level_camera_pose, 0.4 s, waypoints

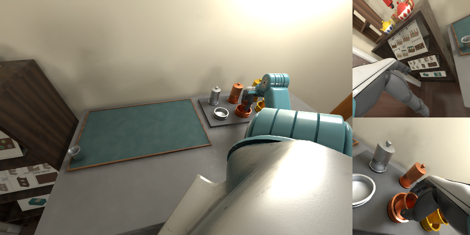R 359 462 552, 0 100 0, 15 0 99, 37, tips 16 19 124, 21 71 126, 4 71 125. L -502 314 -13, 0 100 0, 79 0 -62, 96, tips 15 12 123, 21 -106 124, 4 -106 125. Base. Head -52 45. Camera 1335, 0 71 71, 100 0 0
R590615388500600500515500599037t500500500i500500500m500500500 L374578247500600500579500438096t500500500i500500500m500500500 B500500500 E500500

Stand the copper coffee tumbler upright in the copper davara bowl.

R590615388500600500511500599041t500498500i500503500m500503500
